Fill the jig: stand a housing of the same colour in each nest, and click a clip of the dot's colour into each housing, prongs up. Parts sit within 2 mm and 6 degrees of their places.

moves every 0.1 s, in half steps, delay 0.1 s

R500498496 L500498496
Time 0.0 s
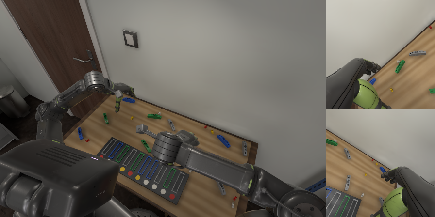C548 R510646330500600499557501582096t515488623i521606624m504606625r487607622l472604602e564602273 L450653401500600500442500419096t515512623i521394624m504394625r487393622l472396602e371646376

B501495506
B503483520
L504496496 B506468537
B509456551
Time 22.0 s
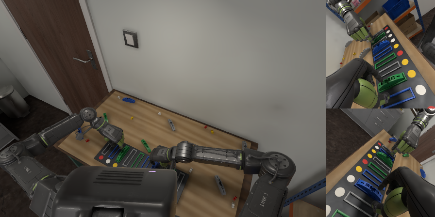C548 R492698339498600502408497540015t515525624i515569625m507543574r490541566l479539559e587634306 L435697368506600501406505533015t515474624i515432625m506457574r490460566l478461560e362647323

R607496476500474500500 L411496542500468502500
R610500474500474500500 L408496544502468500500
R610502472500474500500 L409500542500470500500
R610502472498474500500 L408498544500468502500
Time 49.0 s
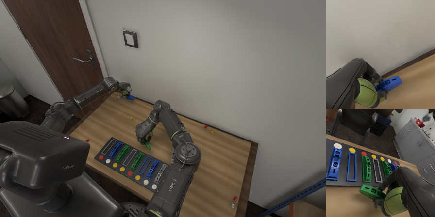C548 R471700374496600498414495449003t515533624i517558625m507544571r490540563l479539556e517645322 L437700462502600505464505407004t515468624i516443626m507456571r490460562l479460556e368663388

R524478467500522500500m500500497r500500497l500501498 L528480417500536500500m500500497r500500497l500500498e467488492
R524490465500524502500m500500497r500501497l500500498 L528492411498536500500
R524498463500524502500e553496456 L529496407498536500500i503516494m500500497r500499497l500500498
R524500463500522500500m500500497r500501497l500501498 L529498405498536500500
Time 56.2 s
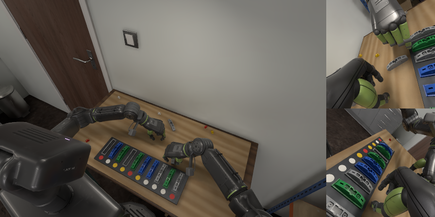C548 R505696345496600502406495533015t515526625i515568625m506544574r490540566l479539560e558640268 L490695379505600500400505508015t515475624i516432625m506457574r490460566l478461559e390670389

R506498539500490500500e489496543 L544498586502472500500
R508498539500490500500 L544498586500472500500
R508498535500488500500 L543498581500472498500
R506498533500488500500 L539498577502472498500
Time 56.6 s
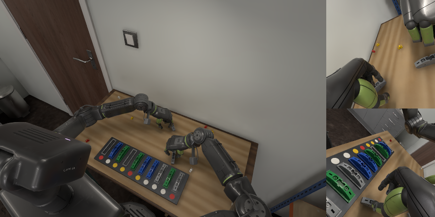C548 R507696354495600502403495524015t515526625i515568625m506544574r490540566l479539560e555640278 L500695398504600500401504486015t515475624i516432625m506457574r490460566l478461559e399668389

R503504529500490498500 L533504564502474498500
R501514522500490498500 L525514549502478498500
R502528514500492500500 L516526532502484500500
R501538506 L508536517500490500500
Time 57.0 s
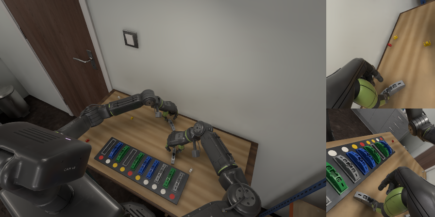C548 R508699360495600501401495516015t515526625i515568625m506544574r490540566l479539560e552642286 L507697411505600501405505469015t515475624i516432625m506457574r490460566l478461559e408666389

R500534502 L504532504
L500516500
hold
hold
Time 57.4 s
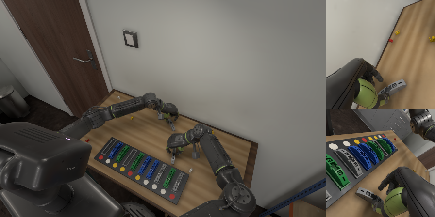C548 R508704361495600501401495516015t515526625i515568625m506544574r490540566l479539560e551646287 L508703413505600501406505466015t515475624i516432625m506457574r490460566l478461559e409668387

R498498498
R498504498 L498504498
R498516498500498500500 L500518498
R498524500 L500528498
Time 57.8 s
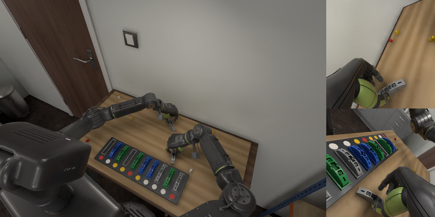C548 R508705360495600501401495516015t515526625i515568625m506544574r490540566l479539560e551646287 L508704413505600501406505466015t515475624i516432625m506457574r490460566l478461559e409669387

R498528500 L500528498
R498522500t500506500i500496500e495506506 L498522498t500495500i500504500
R498514498 L498516496
R498506498i500496500 L498508498t500495500i500504500
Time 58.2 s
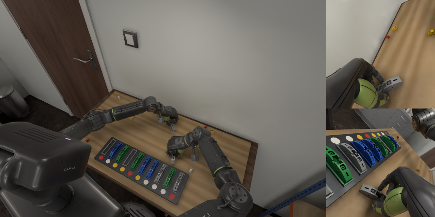C548 R508711361495600501401495515011t515529625i515566625m506544574r490540566l479539560e550648288 L508710413505600501406505466012t515472624i516434625m506457574r490460566l478461559e409671386

Rt500505500i500495500 Lt500496500i500504500
Rt499505500 Lt500496500i500504500
Rt499505500i500495500 Lt500496500i500504500
R498486500t500503499i500496499 L500486498t500495500i500505500
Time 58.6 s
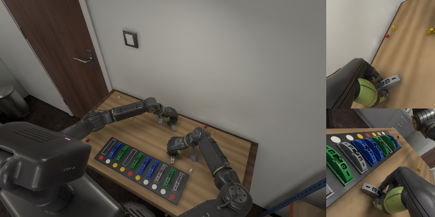C548 R508712361495600501401495515004t515534625i515562626m506544574r490540566l479539560e549649288 L508711413505600501406505466005t515467625i516438625m506457574r490460566l478461559e409672385

R498466500t502509497i502490497m500500498r500500498l500500498 L500464498t500496499i500504499
R492446497500502500500t502516494i503484494m500500497r500500497 L489446495500504500500t500490496i501510496m500500498r500500498l501499498e490474515
R480434498500504500500t502518493i503484494m500500497l501500497 L467436486500512500500t501484494i502516494m500500497r500500497
R464442498502508500500t502518494i503483494m500500497r500500497 L444442475500518500500t502483494i503515494m500500497r500500497l501499497
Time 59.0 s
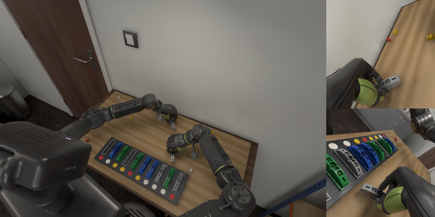C548 R507704360495600501401495516002t515535624i516561625m506544572r490540563l479539558e550646288 L507703412505600501405505468003t515466624i516440625m506456573r490460565l479461558e408669387

R448462496502510500500m500500497r500500497l501500497 L424462465500522500500t502483494i503516494m500500497r500500497
R438480495500512500500i502483494m500500497e499482506 L408482457500524500500m500500497r500500497l500500498
R434492494500512500500m500500497r500500497l500500498 L401494454500524500500m500500497r500500497l500500498
R434496494500510500500m500500497l500500498 L399498454498524502500m500500497r500500497l500500498
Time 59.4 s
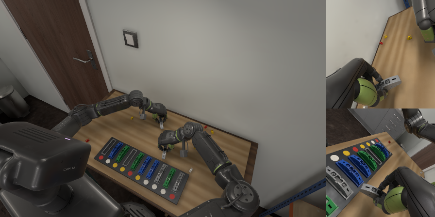C548 R495697360495600502403495524002t515535624i516561625m506544568r491540560l479539555e551641288 L490696404506600502401506484002t515466624i516440625m506456569r490460561l479460555e393667390

R434498494500510502500m500500497r499501497l500500498 L399498452498526502500
R434496496502512502500 L399500452498526502500m500500497r500499497l500499498
R434498494502512500500m500500497l500501499 L399500452498524502500
R432498492500510500500e485482528 L399500452498524502500m500500497l500499498
